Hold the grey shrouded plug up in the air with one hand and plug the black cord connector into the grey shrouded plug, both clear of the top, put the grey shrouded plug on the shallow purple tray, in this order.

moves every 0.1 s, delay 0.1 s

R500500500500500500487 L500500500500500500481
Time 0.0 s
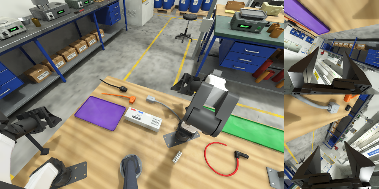C551 R546632366436545563428437472075 L385633316500558582403520486075

R499500501501498498500 L503496505499504502500
R498501503502496494500 L507491513498511505500
R494501503503492491500 L514481526497522509500
R489501502504489487500 L520469542497533514500
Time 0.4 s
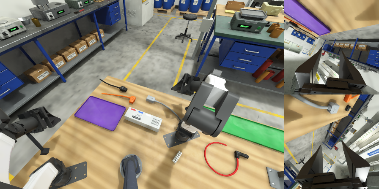C551 R545632366435545561428437471062 L387633318504559581402520490056

R487499502505486484500 L527460554498542516500
R487496503506485482500 L534456560500547517500
R487493505507484481500 L540460562501549517500
R487493504507485482500 L543466562502551516500
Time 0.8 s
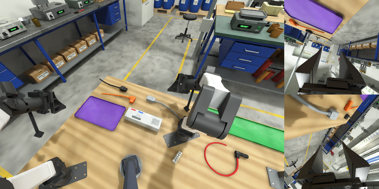C551 R540632366432551553427446459062 L395621335527561575404506529056

R487495503507485482500 L549475561502552515500
R487496502507485482500 L555483561503552514500
R488497504508485482500 L560495557504552512500
R489497508510485482500 L564505552505552511500
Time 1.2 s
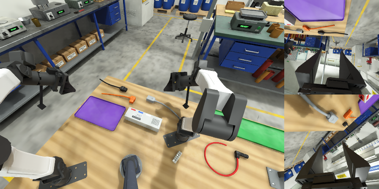C551 R534631366432558545428459444062 L409611357549564560429490569056

R490503507510484483500 L565516546506551509500
R489510503509484483500 L566526541506550508500
R487516501509484484500 L567537536507548506500
R486520501510484484500 L567546531507546504500
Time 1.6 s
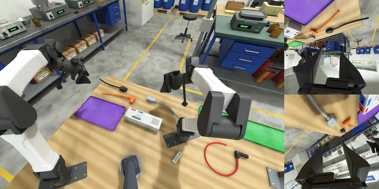C551 R529632366433564538434472430062 L427614375565566537469479593056

R485524502511484484500 L566554526508544502500
R485529501511484484500 L565560523508542501500
R486530503511485485500 L560561518508539500500
R488529505512487487500 L554559512507534499500
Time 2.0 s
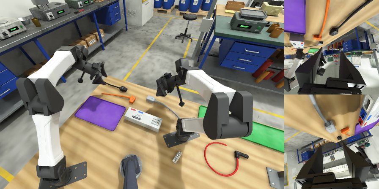C551 R523638365435570531445485418062 L446629385573567515508470595056

R491526507511489489500 L544550505505528498500
R494522506509492491500 L535539501504522498500
R497516507507494494500 L524525498502516498500
R499510507506497496500 L515513497
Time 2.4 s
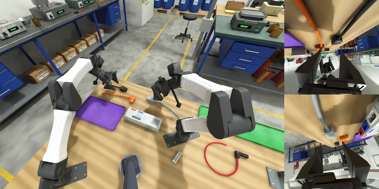C551 R519645364438573529454495412062 L459644389575567499532465588056

hold
hold
R500506502 L505502499500502498500
R497512501501497497500 L507505507502501499500
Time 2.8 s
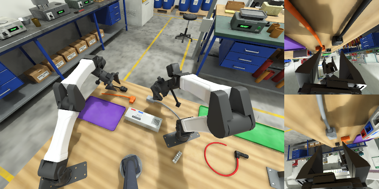C551 R519645366439573531454499411062 L460646388574567496537465586056

R495520500501496497500 L510508515505501500500
R492528500501495496500 L514514519506501500500
R493533501501495496500 L517522516505501501500
R493532503502497497500 L517524510503501501500
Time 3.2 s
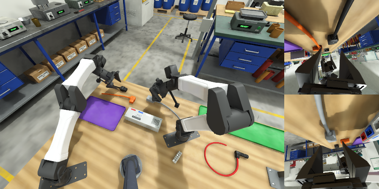C551 R518650365439574528457499410062 L462645391575566498537460584056

R494529506502499498500 L515517508504501501500
R495524507 L510516505
R495518508 L506514504
R496512507 L503507504503500501500
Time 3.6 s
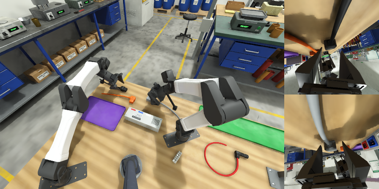C551 R516658365440576526459499409062 L466651393575566498538459583056

hold
L502498504
hold
hold
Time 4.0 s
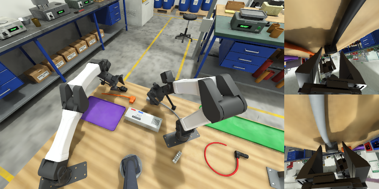C551 R515659367439575528459501409062 L467654393575566498538459583056

R500505498499501499460 L502494502503500501460
R501505497499501499460 L502494502502500501460
R501505497499501499460 L502494502502500501460
R501505497499501499465 L501494501502500501490
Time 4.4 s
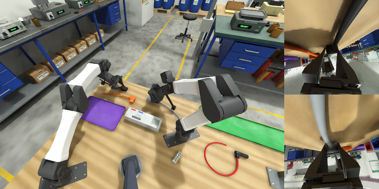C551 R515659367439574528459501409034 L467653393575566499538458582035

L500494501502500501490
L497483496501500501490
L493468489501500500490
L489445483502500500500
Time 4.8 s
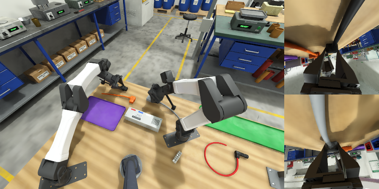C551 R515659367439574528459501409034 L467653394575566499538458582034

L487422478505500500500
L493410475509500503500
L500412470512499508500
L515427464515499515500
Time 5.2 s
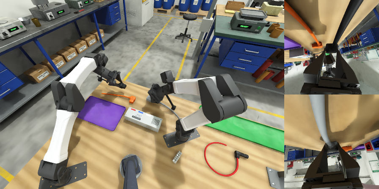C551 R515659367439574528459501409034 L465637388575566500538457582034

L530445460518497520500
L546460459522496523500
R501503497499500499500 L550468460527493523500
R501488499500499500500 L542468464532488518500
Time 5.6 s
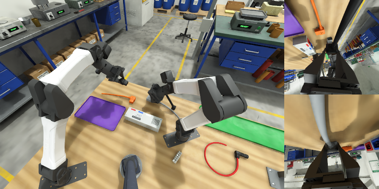C551 R515659367439574528459501409034 L474622372563578507548455575034

R502470500501499501500 L530463467536482513500
R503447499501498501500 L519455466539478505500
R502426499504497501500 L512450464541476499500
R497420491508493501500 L503449460540474491500
